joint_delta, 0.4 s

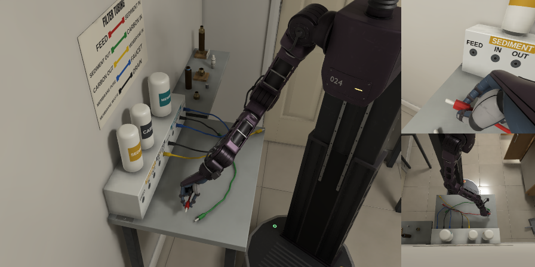R joints -5 21 -10 80 -19 -34 103, 451 -289 867, 47 27 -84, 50 -86 0, 2, tips 13 29 104, 13 50 105, 6 38 53, -9 35 48, -18 35 43. Torso joints 899. Base. Camera 984 239 1851, -56 -49 -67, -66 75 0

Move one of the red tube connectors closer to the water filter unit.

R573411579348361520584498t503524489i505476488m500500500r500500500l501499501 B500500500
